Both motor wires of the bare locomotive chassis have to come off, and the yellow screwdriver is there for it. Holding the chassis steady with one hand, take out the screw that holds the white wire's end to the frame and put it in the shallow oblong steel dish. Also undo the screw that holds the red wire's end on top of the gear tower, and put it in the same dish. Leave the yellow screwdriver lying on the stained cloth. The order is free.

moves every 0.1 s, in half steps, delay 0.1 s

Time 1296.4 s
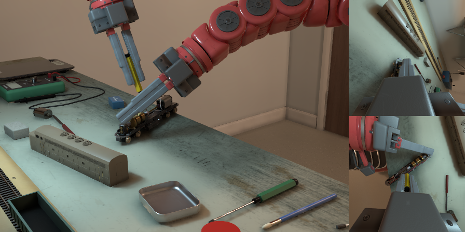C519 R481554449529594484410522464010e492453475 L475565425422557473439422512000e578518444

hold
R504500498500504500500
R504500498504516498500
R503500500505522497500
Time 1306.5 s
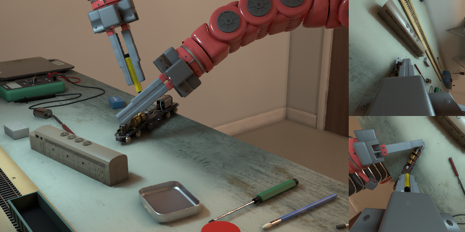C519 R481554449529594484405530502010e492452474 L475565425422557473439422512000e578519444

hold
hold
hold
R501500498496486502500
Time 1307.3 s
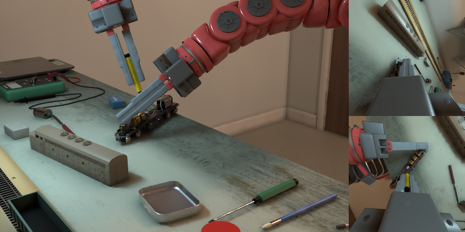C519 R481554449529594484405527486010e492453475 L475565425422557473439422512000e578519444

hold
hold
hold
R502500497496488502500
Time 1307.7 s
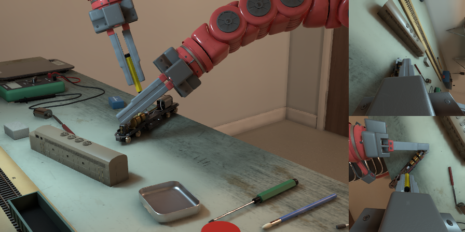C519 R482554449529594485405527484010e492453475 L475565425422557473439422512000e578519444

R504500498492476504500
R503500500492478504500
hold
hold
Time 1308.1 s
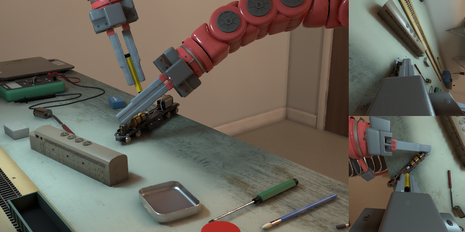C519 R482554448529594485407525474010e493454475 L475565425422557473439422512000e578519444

hold
hold
hold
R501500498496486502500e501514508
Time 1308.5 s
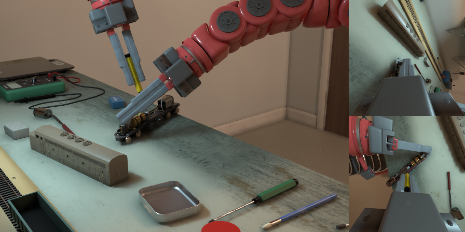C519 R482555449529594484407524472010e493454476 L475565425422557473439422512000e578519444

R504500498493476505500
R504500498493476505500
hold
hold
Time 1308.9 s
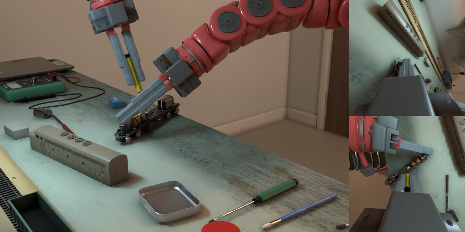C519 R482555448529594484410522463010e493455477 L475565425422557473439422512000e578519444

hold
hold
hold
R504500498496486502500
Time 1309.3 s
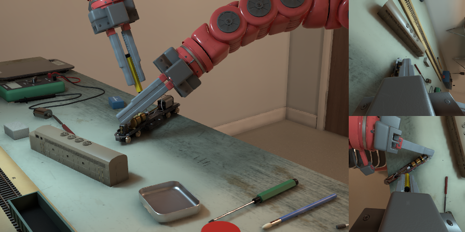C519 R482555448529594485411521461010e493455477 L475565425422557473439422512000e578519444

R503500500492476504500
R504500498492476504500
hold
hold
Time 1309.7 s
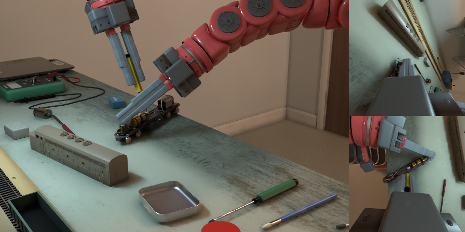C519 R481555448529594485414519452010e494456478 L475565425422557473439422512000e578519444

hold
hold
R504500498496488502500
R506500499492478504500
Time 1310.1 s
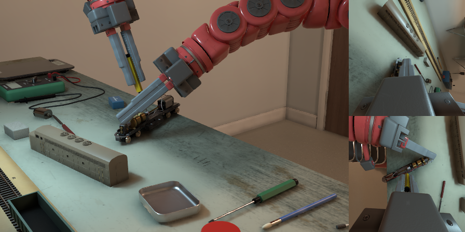C519 R482555448529594484416518450010e494456478 L475565425422557473439422512000e578519444

R506500499492478504500
hold
R503500500
hold
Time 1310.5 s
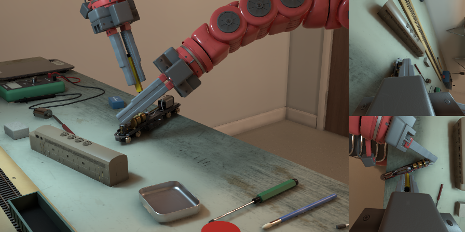C519 R482555448529594484421514441010e494457479 L475565425422557473439422512000e578519444

hold
hold
hold
hold
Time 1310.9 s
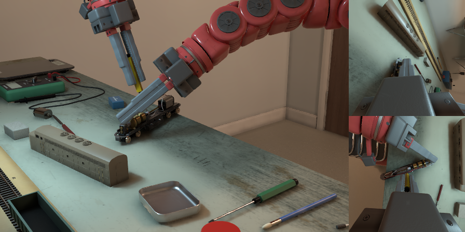C519 R482555448529594484421514440010e494457479 L475565425422557473439422512000e578519444

hold
R503498500
hold
hold
hold
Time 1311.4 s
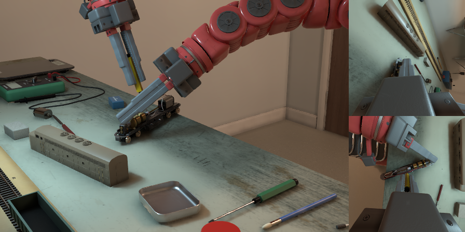C519 R482555448529594484421514440010e494457479 L475565425422557473439422512000e578519444

hold
hold
hold
R503496500
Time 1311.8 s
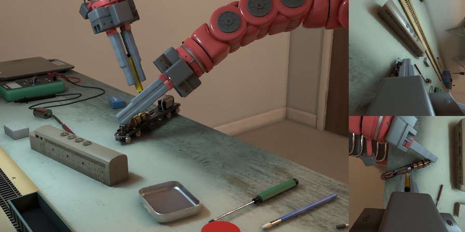C519 R482555449530594484421515440010e494457479 L475565425422557473439422512000e578519444

hold
hold
R501496498
R501496498
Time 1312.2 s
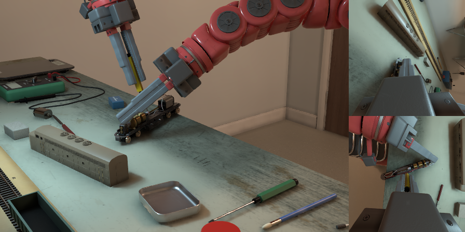C519 R482554449529594484421514440010e494457479 L475565425422557473439422512000e578519444

hold
hold
R500494500
R500492500
hold
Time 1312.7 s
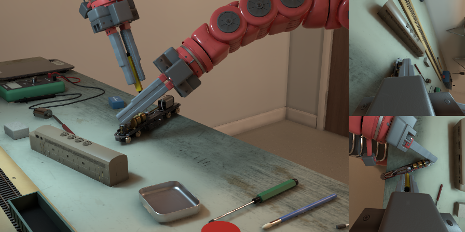C519 R481554449529594484421514440010e494457479 L475565425422557473439422512000e578519444

R503494500
hold
hold
hold
R503498500508526496500
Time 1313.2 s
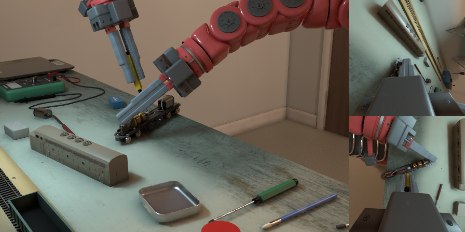C519 R481553449529594484421514440010e494456479 L475565425422557473439422512000e578519444

R501498498517552491500
R502496497524574489500
R504498498525576487500
R504496498520558490500
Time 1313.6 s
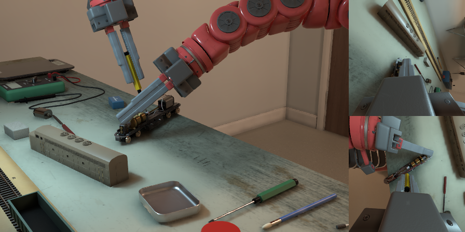C519 R481554448529594484409523466010e493455477 L475565425422557473439422512000e578519444

hold
hold
hold
hold
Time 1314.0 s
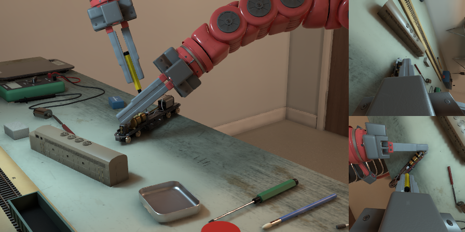C519 R481553448529594485405527486010e492453475 L475565425422557473439422512000e578519444

hold
R502498501
R504498501500500503500
R502498501
R503498500502500504500
R503498500502500504500e508502503
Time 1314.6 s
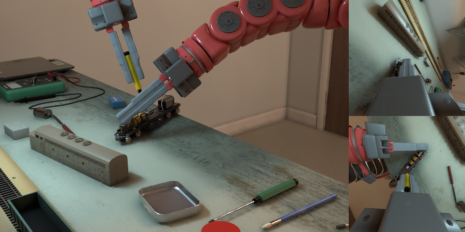C519 R481553448529595485405527486010e493452475 L475565425422557473439422512000e578519444

R503498500e506506505
R503498500500500503500e505508507
hold
hold
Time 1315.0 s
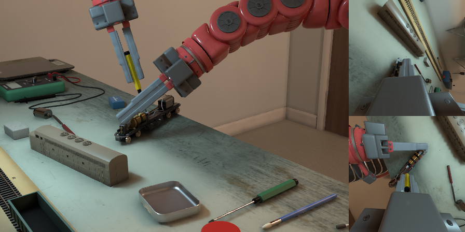C519 R481553449527595486404525486010e494452475 L475565425422557473439422512000e578519444

hold
hold
R504496501499496502500
R507496501498492503500e507510511
R504498501496488502500
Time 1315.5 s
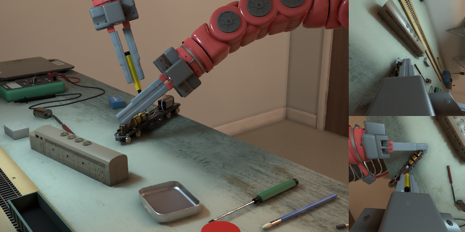C519 R481553448527595485404525486010e494452475 L475565425422557473439422512000e578519444

R507500498496486502500
R502500497496486502500
R502498497496488502500
R504498498496490502500
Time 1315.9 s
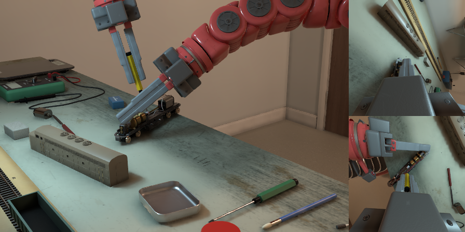C519 R482554449527595486405523478010e495454477 L475565425422557473439422512000e578519444

R504498501497492500500
hold
R503498500
R504498498500498500500
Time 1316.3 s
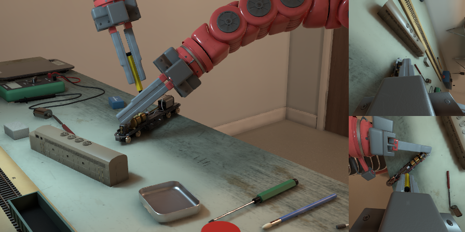C519 R482554448527595485406522473010e495454478 L475565425422557473439422512000e578519444

hold
hold
hold
hold
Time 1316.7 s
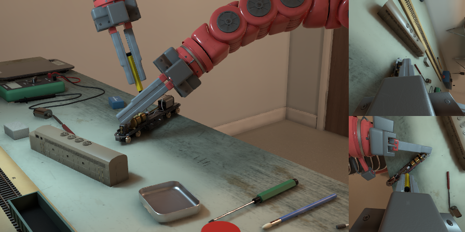C519 R482554448527595485406522472010e495455478 L475565425422557473439422512000e578519444

R503498500
hold
hold
R504498501
hold
hold
R503498500
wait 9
R504496498
hold
hold
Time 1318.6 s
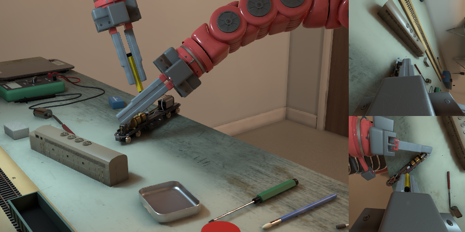C519 R482554448527595485407522472010e495455478 L475565425422557473439422512000e578519444

hold
R501498498
hold
hold
hold
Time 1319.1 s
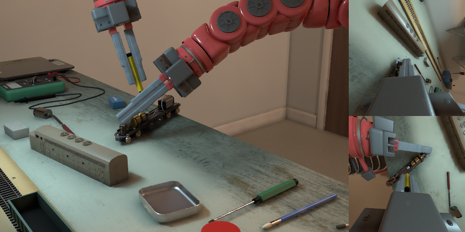C519 R482554448527595485406522472010e495455478 L475565425422557473439422512000e578519444

hold
hold
hold
hold
R504496501
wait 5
R501498498
hold
hold
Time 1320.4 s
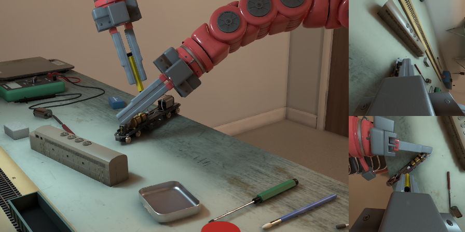C519 R482554448527595485407522472010e495455478 L475565425422557473439422512000e578519444

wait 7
R504498498
hold
hold
hold
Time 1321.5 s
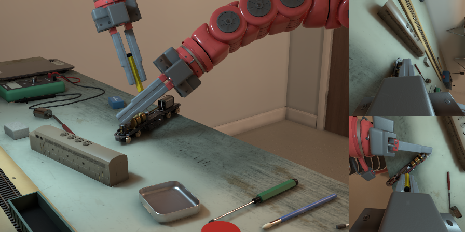C519 R482554448527595485406522472010e495455478 L475565425422557473439422512000e578519444

hold
hold
R503498500
hold
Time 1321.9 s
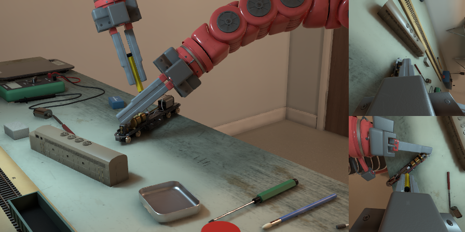C519 R482554448527595485406522472010e495455478 L475565425422557473439422512000e578519444

R503500500
hold
hold
R503500500496486502500
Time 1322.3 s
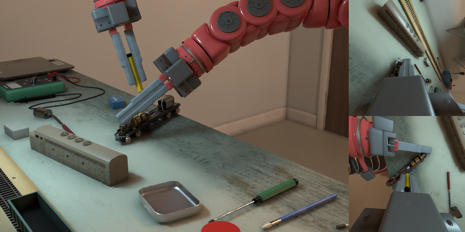C519 R482554448527595485406522472010e495455478 L475565425422557473439422512000e578519444

R504500498493474505500
R504500498493474505500
hold
hold
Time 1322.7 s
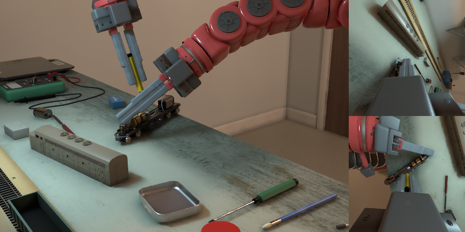C519 R482554448527595485410520462010e496456479 L475565425422557473439422512000e578519444

hold
R504500498500498500500
hold
hold
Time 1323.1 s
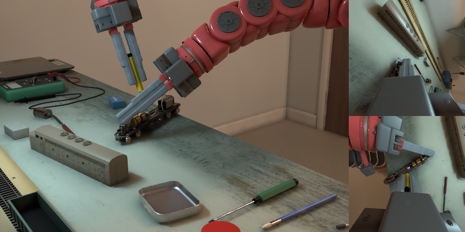C519 R482554448527595485410519460010e496456479 L475565425422557473439422512000e578519444

R503500500496484502500
R503500500492472504500
R503500500492474504500
R501500498495484503500
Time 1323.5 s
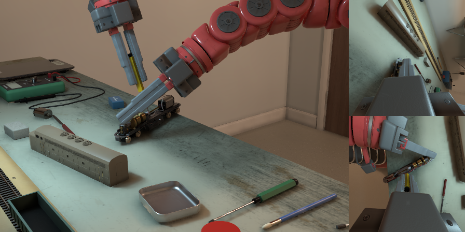C519 R482554448528595486414518451010e496457480 L475565425422557473439422512000e578519444

hold
hold
hold
R501498498
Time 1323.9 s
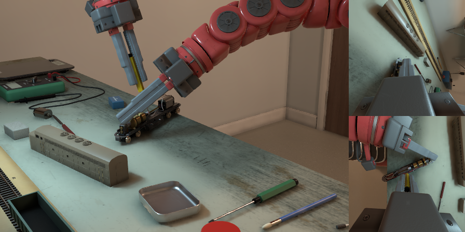C519 R482554448528595486417516447010e496458480 L475565425422557473439422512000e578519444

R501496498
R498492499
R497490500
R496490502
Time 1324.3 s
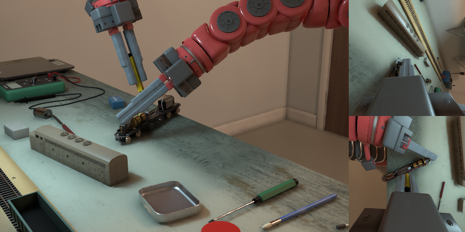C519 R482554448527595485416516447010e496458480 L475565425422557473439422512000e578519444

hold
hold
hold
hold
R504498498511534496500
